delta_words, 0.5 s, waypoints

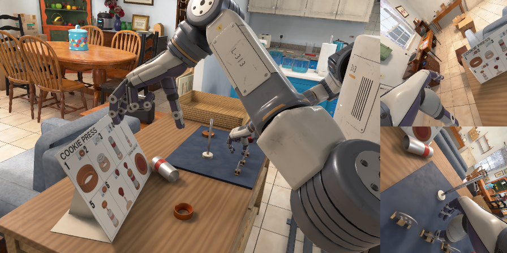R 254 579 1162, 9 97 23, -91 -1 40, 29, tips 15 18 126, 24 62 126, 6 62 125, -10 40 66, -21 39 59. L -61 207 518, 0 100 0, 100 0 -9, 96, tips 15 12 123, 23 -106 124, 6 -106 125, -10 -40 67, -22 -39 60. Base. Camera 656, 3 38 92, 100 -8 0

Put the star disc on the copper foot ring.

R right 8 up 10 near 4 tipright 1 close 13t500514498i500500500m500500500r500500500l500500500 L right 0t500500500i500500500m500500500r500500500l501500500 B500500500
